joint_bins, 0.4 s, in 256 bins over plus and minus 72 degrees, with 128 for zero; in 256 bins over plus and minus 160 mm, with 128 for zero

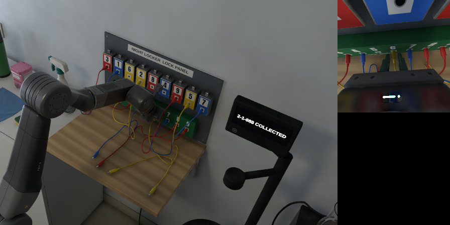R joints 30 35 72 6 37 -11, 608 -380 943, 55 -24 -80, -40 -92 0, 21. Torso joints 320. Base. Camera -433 -445 1858, 76 1 -65, 11 -99 12

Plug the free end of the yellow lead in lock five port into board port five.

128 126 129 128 129 128 50 128 128 128 128
